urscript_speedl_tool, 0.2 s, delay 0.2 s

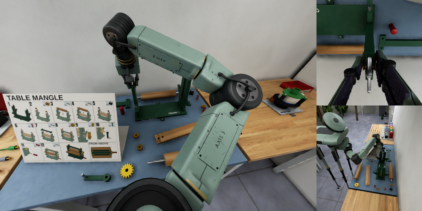R -124 285 467, -7 91 41, -98 0 -18, 25. Base. Camera 516, 0 68 73, 100 0 0

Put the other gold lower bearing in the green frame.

speedl(in_tool([0.035, 0.000, 0.042, 0.02, -0.63, -0.01]), a=5)
rq_move(255)
set_base([0.000, 0.000, 0.00])
